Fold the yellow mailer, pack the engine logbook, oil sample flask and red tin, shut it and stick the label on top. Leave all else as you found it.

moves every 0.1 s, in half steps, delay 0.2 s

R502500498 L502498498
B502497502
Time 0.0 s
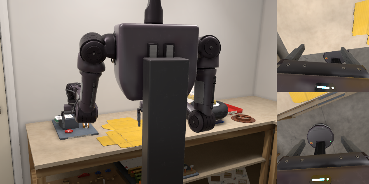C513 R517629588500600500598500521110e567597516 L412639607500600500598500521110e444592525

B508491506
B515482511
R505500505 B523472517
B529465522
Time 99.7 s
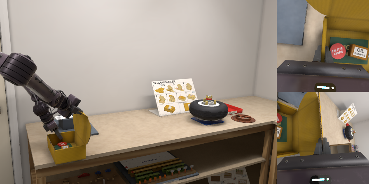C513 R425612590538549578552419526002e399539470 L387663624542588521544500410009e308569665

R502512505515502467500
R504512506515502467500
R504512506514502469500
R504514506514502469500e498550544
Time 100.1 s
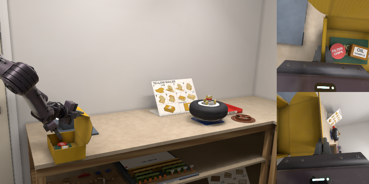C513 R426615591548529583531406515002e398548473 L387663624542588521544500410009e308569665

R506514507515502467500e496552550
R506514507515502467500
R507514505514502469500
R507512505514502469500
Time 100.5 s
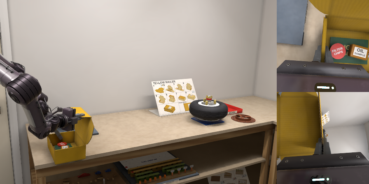C513 R428617592552506585507400503002e397559482 L387663624542588521544500410009e308569665

R508512507514502469500
R510512508514502469500e455568549
R509512505513502471500e447568548
R504508501509504482500e463544535
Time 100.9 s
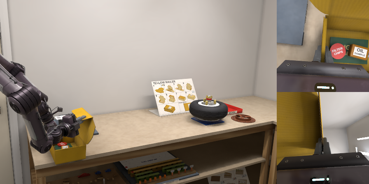C513 R430620593551483585483402491002e392572492 L387663624542588521544500410009e308569665

hold
hold
hold
R494496498492504514500
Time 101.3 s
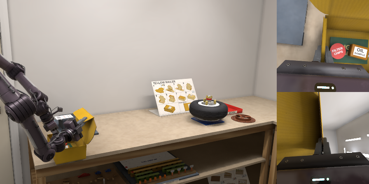C513 R431622593547470583469406484002e385581498 L387663624542588521544500410009e308569665

R490490494487504529540e526456433
R484486492484502535540
R483486494483502532540
R483486494483502532540
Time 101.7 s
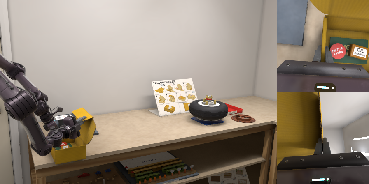C513 R429620593551483584482402491002e388576490 L387663624542588521544500410009e308569665

R484486496485500533540 L498498499500502500527
R486484497485500533540
R487484495485500533500
R485484494485500533500
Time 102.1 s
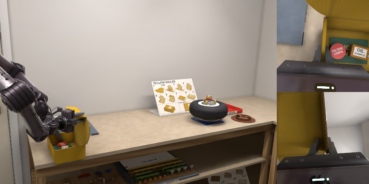C513 R427617591553507585507400503032e393564478 L387663624542588521544500410009e308569665

R484486492486498531500 L497492501
R480488484490496531500 L492454499e496486511
R478490474497496531500 L487416501500502500514
R475490471499496530500 L490418509498512499500
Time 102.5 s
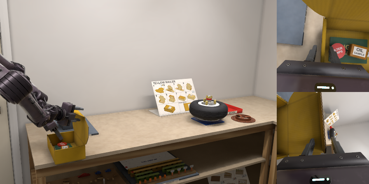C513 R424614590548529583531406514050e394554470 L386662624542588520543500410036e307569665

R475492471499494530500 L492444514497524503500
R477490472499494530500 L497460520495530502500
R479492471497496529500 L500468523493534502500
R486494469497498531500 L500474523494536500500
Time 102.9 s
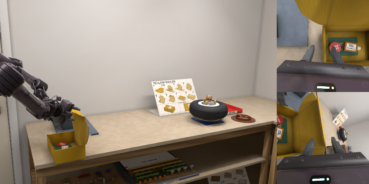C513 R419613583537540584552416517050e391546461 L385646626543589513531499405050e302563671

R496496466497498531500 L500474523494538498500
R508496469496496528500 L498474523494538498500
R515500472496498528500 L500472523494536498500
R518504475495498530500 L501472524495536496500
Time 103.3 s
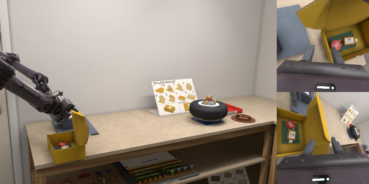C513 R417612576525549583570431520050e387539454 L385640631545589496504494400050e295555676

R522504476493498529500e509484505 L501474524494536493500e485470511
R522502476493500529500 L504474523495536492500
R522502476491500529500 L507472522495534492500
R520506476491500529500 L507472522493534491500
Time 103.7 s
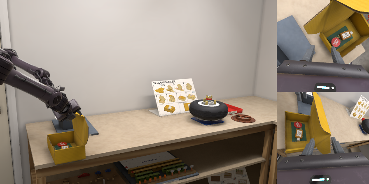C513 R422613570512557581583449523050e386535453 L386635636545587480476490403050e290548679

R522506476491502529500 L509472521494536489500
R523510479489502528500 L511474521494534487500
R525512484489502528500 L514474520494534487500
R524518488487502527500 L516476521495534485500
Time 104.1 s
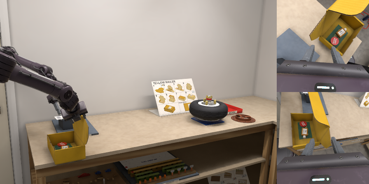C513 R427614565499564577592471525050e388534455 L388629641544582464450489414050e288544681

R521520489487502527500 L518476520493532484500
R521522491487504527500 L518474520493532484500
R518522492486504525500 L515476517494530483500
R510512495491502513500 L507484509496518488500
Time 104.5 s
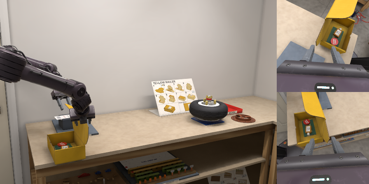C513 R433618563486569571597494525050e394535461 L392623646542575449429492430050e291543681

L499494502
R496498499500500500500
hold
hold
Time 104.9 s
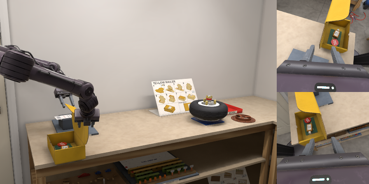C513 R436621562481571567597504524050e398536467 L394621648541571443421496439050e294543681

hold
hold
L500500500
L500500500
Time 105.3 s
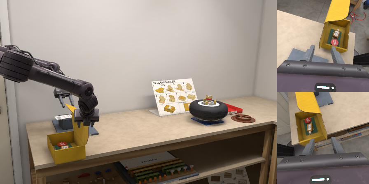C513 R436621562481571567597504524050e398536467 L394621648541571443421496439050e294543681

L498500499
hold
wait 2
R490528526 L514528475
R483558556500498500500 L529558451
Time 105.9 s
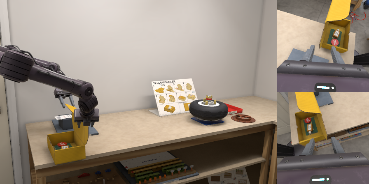C513 R435621562481571567597504524050e398536467 L394621648541571443421496439050e294543681

R480572567e528536566 L537570442499500502500
R484566563500500500460 L537562448500498500460
R488538536500500500460 L520538465500498500460e534518483
R491510512500500500460 L501512485500500500460
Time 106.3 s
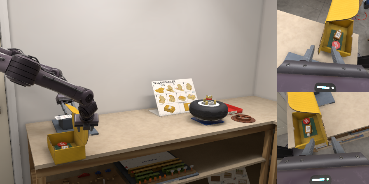C513 R433631572480571567597504525050e402541476 L400631640540571442421495439050e302549677

hold
L494496498500500500463
R499500497498500499465 L498498499
R498502499498502499500 L500500500501498498500
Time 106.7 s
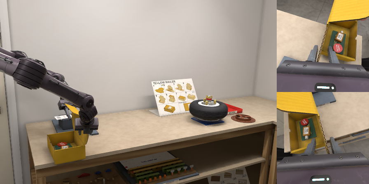C513 R431637577479571567597505525035e403544480 L403637635541571443421495438023e306551676

R494500498501514496500 L495500496503486497500
R489498496503524493500 L491500496504474495500
R485498494503530493500 L486502492505470493500
R486496497505532493500 L486502492505468493500
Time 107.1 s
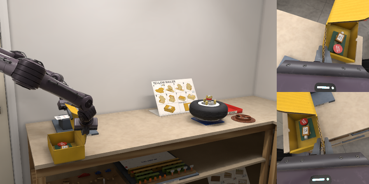C513 R431637577483572568598504520011e402544478 L403637635544571445424497435002e303551676

R490498498505532493500 L490502494503468493500
R492498499505530493500 L491502495503468493500
R490500498507530494500 L491502495503468493500
R488500498507530494500 L492502493503468493500
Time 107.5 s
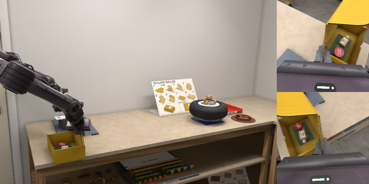C513 R429637576504570571600498497002e397546470 L400637633559569459441502419002e293554677

R487498499507530494500 L490502492501470492500
R487498499507530494500 L490502492501470492500
R489500500508530495500 L492502493500470494500
R489500500508530495500 L492502493500470494500
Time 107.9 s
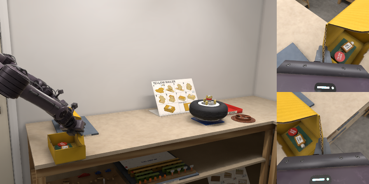C513 R427637576523567570596493474002e393549465 L399637632571566475462507408002e287557676

R489500502508530495500 L492504493501470492500
R489500502508530495500e498524512 L493504491499470491500
R489500502508530495500 L493504491499470491500e509530482
R489500502508530495500 L493504491499470491500
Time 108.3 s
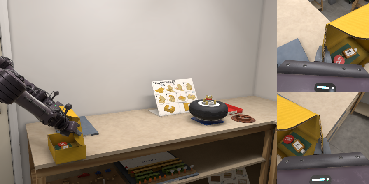C513 R425638576542562566587491452002e390554465 L398637630579561493485508402002e284562674

R489502502510528495500 L495504492499470491500
R490502503510528495500 L495504492499470491500
R490500503510530495500 L497504492497472490500
R490500503511530494500 L497504492497472490500
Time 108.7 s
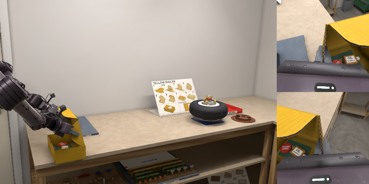C513 R422638576559557558574492433002e389560468 L397638629582556511509507401002e286569669

R492500503511528494500 L497504490497470490500
R492500503512528496500 L497504490497470490500
R492500503512528496500 L497504490495472490500e531538454
R490500503514526492500 L495504492496474488500
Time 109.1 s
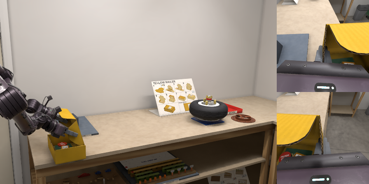C513 R421639577573551547556496417002e387571476 L396638627582550529532504405002e290579661

R488506498515516482500e481540549 L491510490503484480500
R483510494517506472500e469540537 L485514490513496473500e499532452
R483508494515500473500e456540520 L484514492515500473500e485528456
R487506495510500478500e456534509 L487510495510500480500e481524461
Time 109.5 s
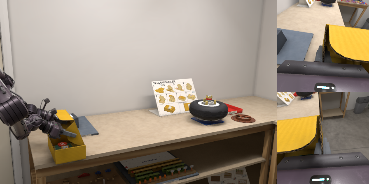C513 R419640577583541537540502408002e382580486 L395640625580541544549498413002e295587650

R491506496509500482500e460530508 L491510495508500484500e483522461
R491508496510500480500e457530511 L493510495509500482500e484524457
R491512495514502475500e445536522 L491516495512500475500e484528440
R488516493515500472500e434538532 L490518494515500472500e489528427
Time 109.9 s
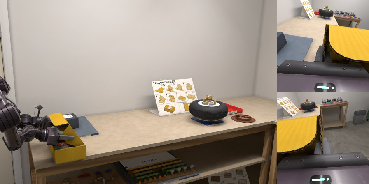C513 R416642576589523540541502409002e373588489 L393642624586522546548497412002e291592641

R490510494510500480500e455524523 L490512494509500482500e496516449
R494502498
hold
hold
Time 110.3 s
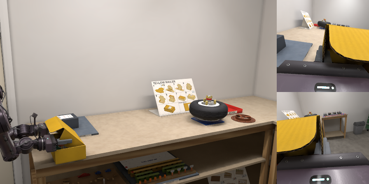C513 R414646575591503541541503409002e361595494 L391645623588503547547496412002e289597629

hold
R498498499500500500522
hold
hold
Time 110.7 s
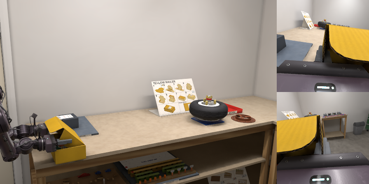C513 R415646575591503541541503409002e361595494 L391645623588503547547496412002e289597629

hold
hold
hold
L498500499500500500500
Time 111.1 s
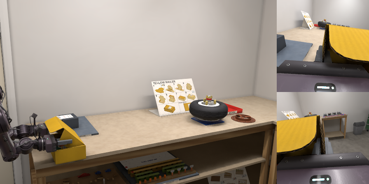C513 R415645575591503541541503409018e361595494 L391645623588503547547496412002e289597629

hold
R491498496
R457498483501500498500e464508482
R425498467e434512460
R425492456499498504500e439502440
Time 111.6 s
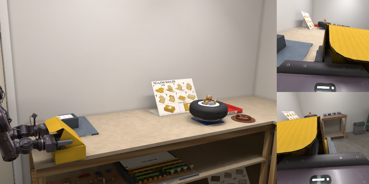C513 R414645574591503541541503409024e361595494 L391645623588503547547496412002e289598629

R444482455496496509476e462486427
R480476462494492517500e493466414 L500500500
R513472471489486524500e514450407
R529466479487484527500e530440411
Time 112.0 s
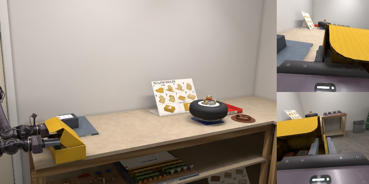C513 R400644566590507542542504409024e349594481 L390645623588502547548497412002e289598629

R528464487489484528500
R530466499489484528500
R532466510487484529500
R531468519487484529500
